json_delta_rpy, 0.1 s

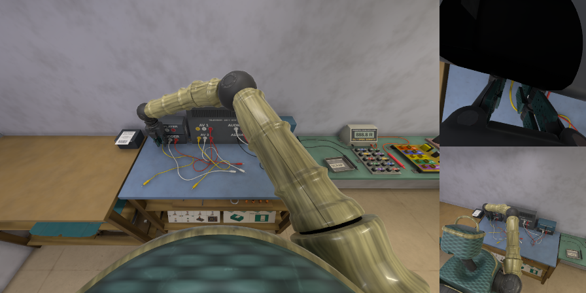R 770 349 57, 13 0 -99, 0 -100 0, 26. Base. Head 0 46. Camera 132 0 677, 70 0 -72, 0 -100 0

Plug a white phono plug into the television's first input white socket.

{"arm": {"position": {"x": -7.9, "y": -13.9, "z": 11.0}, "rotation": {"roll": 0.0, "pitch": 0.0, "yaw": -3.0}}}
